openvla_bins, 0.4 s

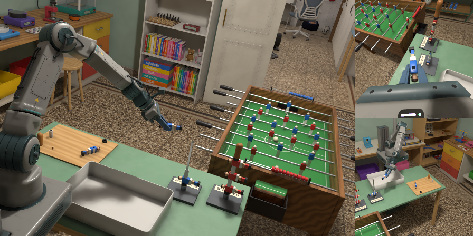R -47 33 1501, 59 67 46, 12 49 -87, 17. Base. Camera 1011, 15 -87 -46

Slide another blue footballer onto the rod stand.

167 126 110 120 179 155 0 128 128 128
